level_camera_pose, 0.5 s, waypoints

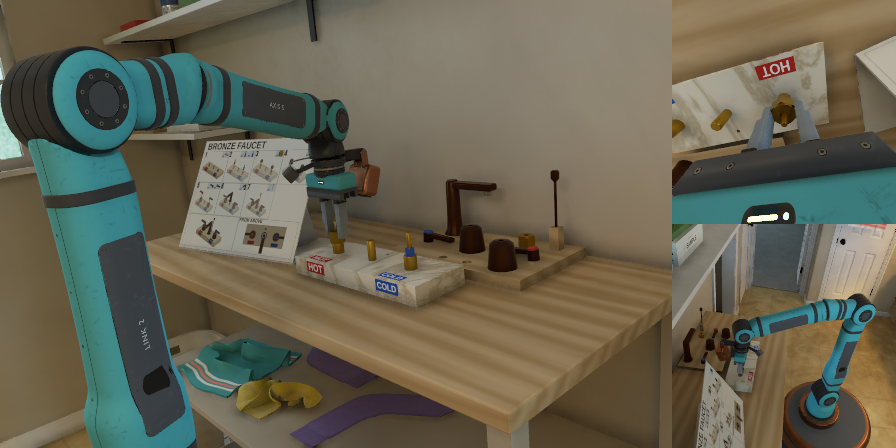R -33 296 1169, 0 100 0, -63 0 78, 29. Base. Camera 382, -3 23 97, 99 11 0
R492574542500600500437500578029 B500500500

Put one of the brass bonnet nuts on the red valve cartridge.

R492574542500600501552500586018
